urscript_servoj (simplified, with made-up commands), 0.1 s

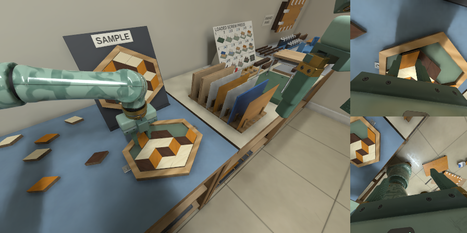R joints 151 60 -94 121 -103 136 -164, 379 -256 280, 0 0 -100, 0 -100 0, 110. L joints 118 24 -108 98 126 -92 130, 528 90 37, -1 1 -100, 53 -85 -1, 37. Torso joints 183. Base. Camera 222 -6 420, 73 -5 -68, -7 -100 0
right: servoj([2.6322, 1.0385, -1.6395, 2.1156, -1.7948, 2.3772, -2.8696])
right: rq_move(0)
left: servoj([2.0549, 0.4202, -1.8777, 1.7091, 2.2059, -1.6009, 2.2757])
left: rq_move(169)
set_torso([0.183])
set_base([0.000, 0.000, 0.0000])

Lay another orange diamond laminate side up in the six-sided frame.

left: servoj([2.0551, 0.4193, -1.8772, 1.7058, 2.2082, -1.6024, 2.2737])
left: rq_move(127)
set_base([0.000, 0.000, 0.0005])
